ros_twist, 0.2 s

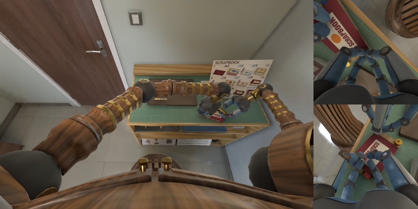R 473 -496 43, -26 72 -65, 82 -19 -54, 18, tips 0 -18 179, 18 -1 179, 0 19 179, -19 -1 179. L 481 -362 46, 0 0 -100, -99 12 0, 6, tips 0 12 175, 14 -1 177, -1 -14 176, -15 2 177. Base. Camera 100 -6 849, 50 -1 -87, -3 -100 0

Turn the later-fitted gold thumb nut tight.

right_twist: {linear: {x: 0.000, y: 0.000, z: 0.000}, angular: {x: 0.00, y: 0.00, z: 0.00}}
right_gripper: {position: 0.025}
right_thumb: {thumb_x: 0.000, thumb_y: 0.000, thumb_z: 0.000}
right_index: {index_x: 0.000, index_y: 0.000, index_z: 0.000}
right_middle: {middle_x: 0.000, middle_y: 0.000, middle_z: 0.000}
right_ring: {ring_x: 0.000, ring_y: 0.000, ring_z: 0.000}
left_twist: {linear: {x: 0.000, y: 0.000, z: 0.000}, angular: {x: -0.01, y: -0.01, z: -1.85}}
left_gripper: {position: 0.000}
left_thumb: {thumb_x: 0.000, thumb_y: 0.000, thumb_z: 0.000}
left_index: {index_x: 0.000, index_y: 0.000, index_z: 0.000}
left_middle: {middle_x: 0.000, middle_y: 0.000, middle_z: 0.000}
left_ring: {ring_x: 0.000, ring_y: 0.000, ring_z: 0.000}
cmd_vel: {linear: {x: 0.000, y: 0.000}, angular: {z: 0.00}}
